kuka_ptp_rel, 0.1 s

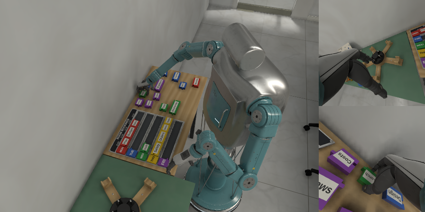R joints 20 59 -56 59 25 -23 75, 392 -580 18, 0 1 -100, 81 -59 0, 30, tips 15 15 124, 15 77 126, 7 44 73. L joints 19 25 -11 136 21 -109 27, 402 237 323, 0 0 -100, -100 0 0, 96, tips 15 12 123, 21 -106 124, 4 -106 125. Torso joints 469. Base. Camera 655 804 1450, -18 -64 -75, -96 29 -2

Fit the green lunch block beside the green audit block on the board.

R: GRIP(14.1)
R: SET_thumb({thumb_x 0.0, thumb_y 3.3, thumb_z -1.1})
R: SET_index({index_x 0.9, index_y -3.4, index_z -1.1})
